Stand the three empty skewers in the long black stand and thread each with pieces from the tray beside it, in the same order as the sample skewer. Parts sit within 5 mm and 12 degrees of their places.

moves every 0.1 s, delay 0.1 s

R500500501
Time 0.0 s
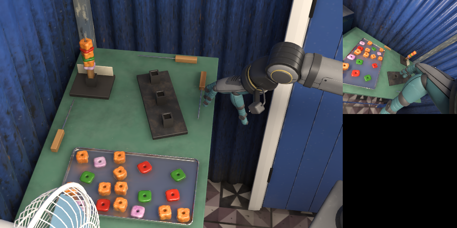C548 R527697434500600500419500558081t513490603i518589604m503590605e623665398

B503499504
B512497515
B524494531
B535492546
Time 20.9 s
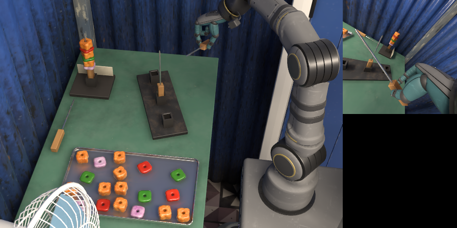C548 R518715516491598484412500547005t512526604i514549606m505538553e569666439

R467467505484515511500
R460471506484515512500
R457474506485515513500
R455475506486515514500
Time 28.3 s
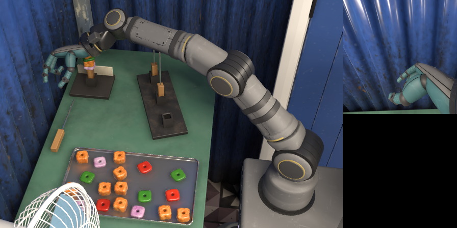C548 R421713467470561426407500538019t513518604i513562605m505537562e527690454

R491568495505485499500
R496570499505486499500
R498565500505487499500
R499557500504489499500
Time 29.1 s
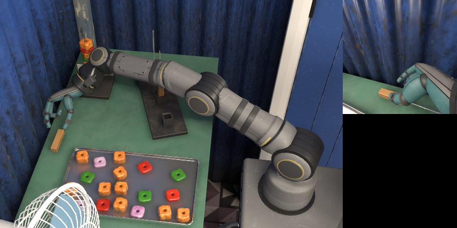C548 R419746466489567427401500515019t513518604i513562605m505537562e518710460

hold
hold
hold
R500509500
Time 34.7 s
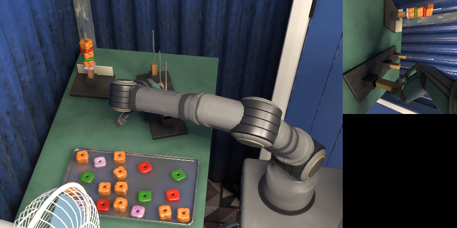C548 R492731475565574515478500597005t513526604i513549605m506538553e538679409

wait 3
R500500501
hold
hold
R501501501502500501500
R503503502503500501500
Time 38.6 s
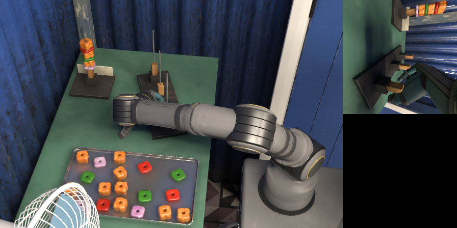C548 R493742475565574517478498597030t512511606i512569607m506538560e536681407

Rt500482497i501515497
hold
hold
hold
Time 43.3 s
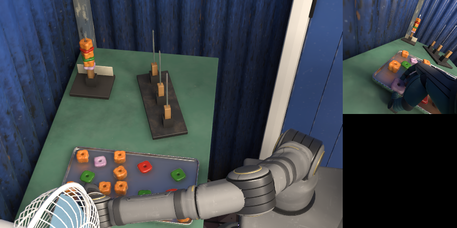C548 R441757409460591505512500599019t514516591i514558592m506537558e536701384

R499449502498488489500m500500497
R498446502497484486500t500504499i500496499
R498447502497482484500
R499453502497483486500t501503501i500497502m500499507
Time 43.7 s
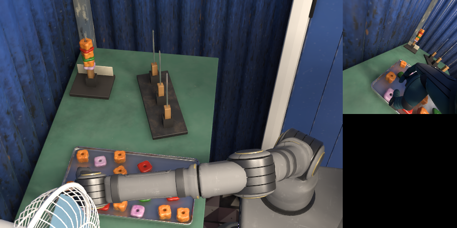C548 R441739409473596497496502600009t514522589i515552590m506537555e535692392

R499469502497488491500t501503501i500497502
Rt501504501i500497501
R500495501t500504500i500495500
Rt500504500i501495500
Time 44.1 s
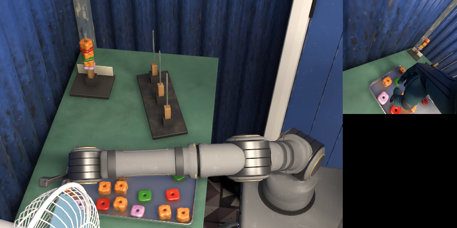C548 R441731409481598493486505599004t515526591i515549592m506536562e534690396

Rt500503500i501495500
Rt500504500i501496500
Rt500504500
R502505500499500502500t500498500i499508500
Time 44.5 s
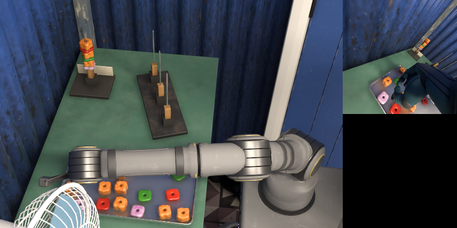C548 R441731409481598493486505599000t515530591i516543592m506536562e534690396

R505515498498500505500
R509527496497501510500
R512538495496501513500
R512541496496502514500
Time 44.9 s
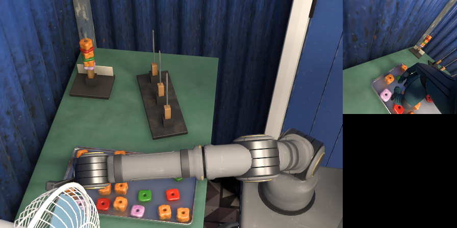C548 R443738408473596490486506599004t515527591i515551592m506536562e540687393

R509537497496502513500
R506527499497501509500
R503515500498500505500
R501506501499500502500
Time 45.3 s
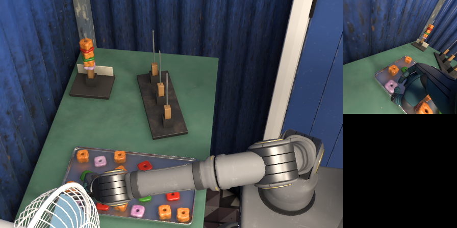C548 R445748407462592487486508599004t515527591i515551592m506536562e545686390

R500501501
hold
hold
R496505500
R493510500
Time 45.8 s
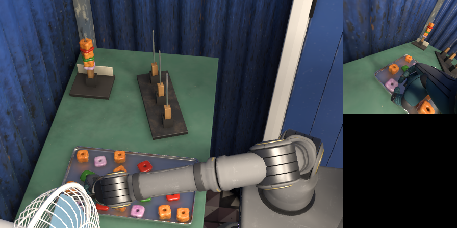C548 R445749406461591487487509599004t515527591i515551592m506536562e546686389

R490514499
R489515499
R492514500
R494512501
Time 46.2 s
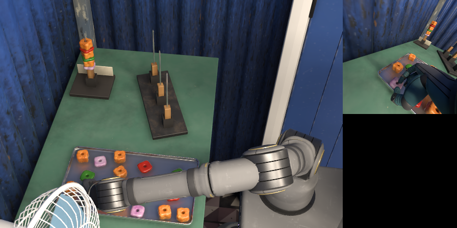C548 R442753406461591487487508599004t515527591i515551592m506536562e543689388

R491507501
R487503502
R488502502
R492501502i499502501
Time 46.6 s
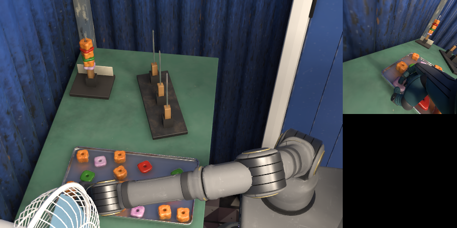C548 R439756406461591487487509599004t515527591i515550591m506536562e540692388

R497496501
R499491501t500498500i499505501
R499489502500495500500t499492501i498511501
R500490503500489500500t499488500i498513500
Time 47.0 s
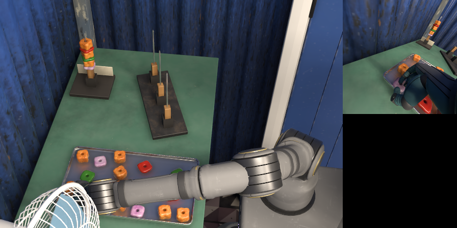C548 R438754406461591487486509599006t515526591i515554592m506536562e538692389

R500491504501483500500t499489500
R500491505501479501500t499492500
R499490505501477501500t500497500
R499490506501476501500
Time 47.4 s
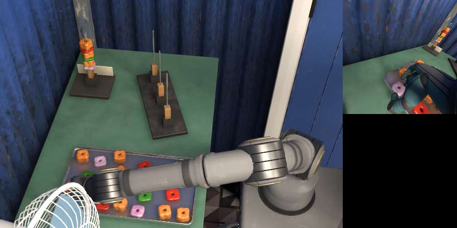C548 R438751407464591479465507593025t513513591i513565592m506536562e541686393

R499490505501476500500
R499491506501476500500
R499491505501475500500
R499491505500475501500
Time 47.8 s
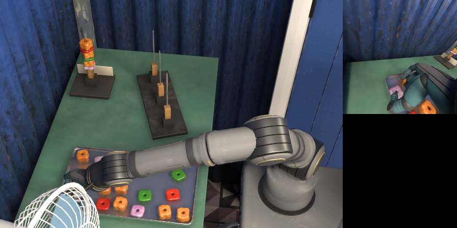C548 R437748408471591472440506580024t514514591i513565592m506536562e543679402

R499491505500476501500
R499491505500476501500
R499493505501476501500
R499496505501476501500
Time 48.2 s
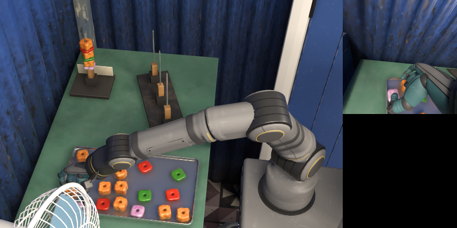C548 R437746409478591466423505563024t514514591i513565592m506536562e543675410

R499500505500476501500
R499503505500476501500
R499505505500476501500
R499507505500475502500
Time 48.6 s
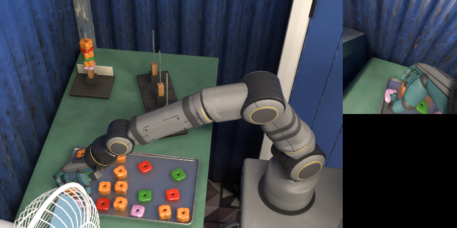C548 R437746411488592461407504537024t514514591i513565592m506536562e541674423

R499508505500475502500
R498508506500475502500
R498508505500476501500
R498508505499476501500
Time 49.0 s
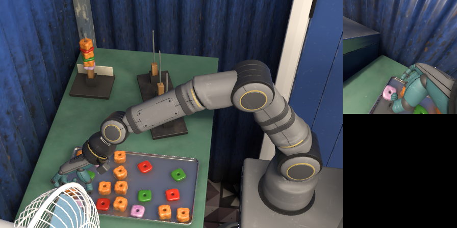C548 R437749412496592460401502513024t514514591i513565592m506536562e538675431

R499507504499479501500
R499505504499482502500
R500503503
R500502502
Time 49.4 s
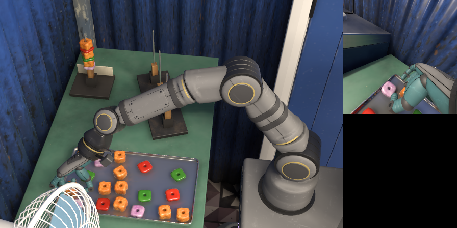C548 R437751413505591460401500488024t514514591i513565592m506536562e533679439

R500501501500498500500
hold
hold
hold
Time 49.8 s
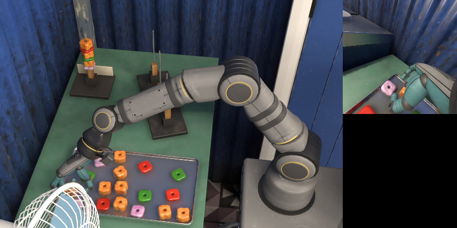C548 R437751413505591460401500487024t514514591i513565592m506536562e532680440

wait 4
R502506492
R503513485
R503517484
R502517489t500503500i501497500
R501513496t500505500i501495500
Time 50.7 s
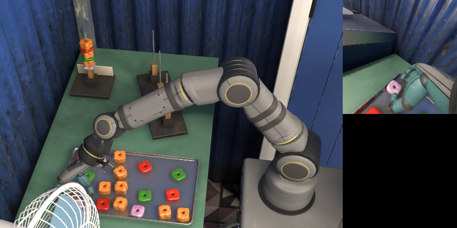C548 R438755410506591460401500486024t514514591i513565592m506536562e532680439

R501509499i501495500
R500504500i500495500
Ri500495500
Rt500499500i500499500
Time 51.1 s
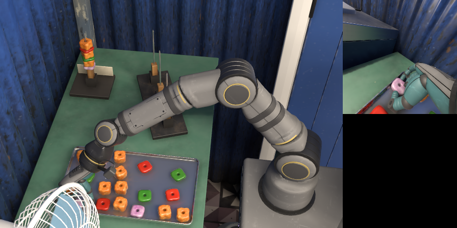C548 R438758409505591460401500487018t514518591i514560592m506536562e531681439

Rt499500499i500499499
Rt499502499i500497499m500500498
Rm500500497
R501494502t500504499i501495499
R504480505m500500497
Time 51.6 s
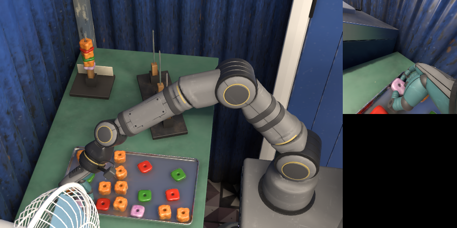C548 R438758408505591460401500487016t514518590i514558591m506536560e531681439

R510466513t500503500
R520458524500499500500t499501500i500497499m500500497
R529458535500498500500i500497500
R535460541500497500500m500501499
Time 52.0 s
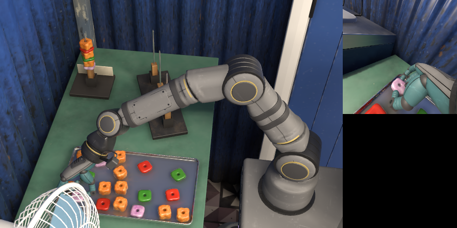C548 R441750412505591460401500486016t514519590i514558591m506536557e536677439

R537462544500497499500i501496499
R538463544500496499500t500502499
R538463545499496499500i501495498m500500499
R538463545t500503499
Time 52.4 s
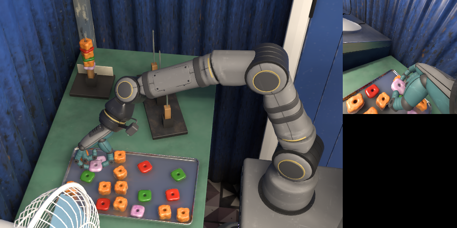C548 R452737426506592460401500483016t514519590i514558592m506537556e548671440

R538464545500497499500i500494498m500500498
R538464545500497499500
R538464545500496499500m500501498
R538464545
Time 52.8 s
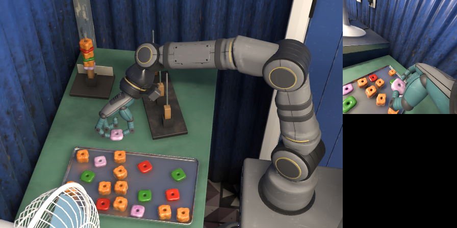C548 R466723442508592460402500480016t514519591i514558592m506537554e559667438

R538464545500496500500
R538465546500496500500
R539467547500496499500
R540472548500497499500
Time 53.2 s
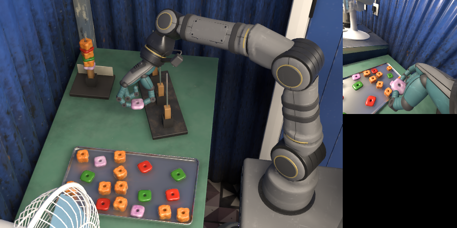C548 R477713455509592461403499476016t514519591i514558592m506538553e562666438

R539479546499497499500
R534489540499497499500
R525496530
R514500518
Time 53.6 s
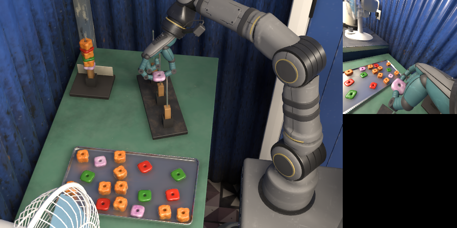C548 R490705470511591461404500473016t514519591i514558592m506538553e563667441

Rt500501499i500496499
Rt500500499i500497499m500499502
Rm500499503
hold
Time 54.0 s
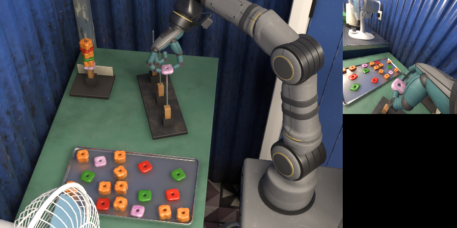C548 R493705474512591461404500472017t514518590i514558592m506537554e562667443

Rt500501500m500500502
hold
hold
R499500500
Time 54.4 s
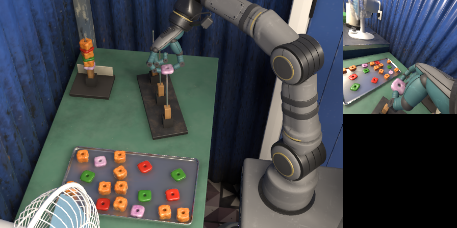C548 R493705474512591461404500472017t514518591i514558592m506537556e562667443

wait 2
R499502500
R498506500
R498512500
R499519500
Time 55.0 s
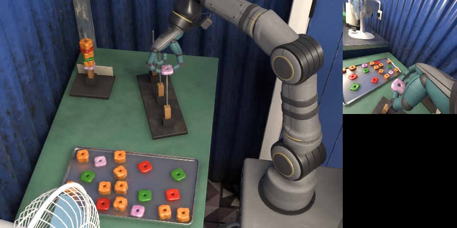C548 R493706474512591461404500472017t514518591i514558592m506537556e562667443

R500530500
R500543501
R500555501
R499562500
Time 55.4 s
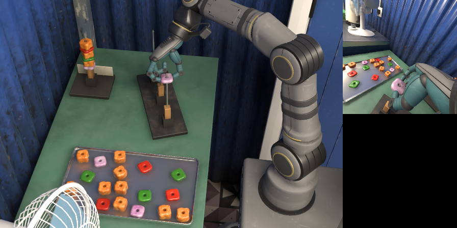C548 R493715474512591461404500472017t514518591i514558592m506537556e562667443

R499558500501500500500
R500549500
R500532500t500501500i500499500
R500518500t500499500i500501500
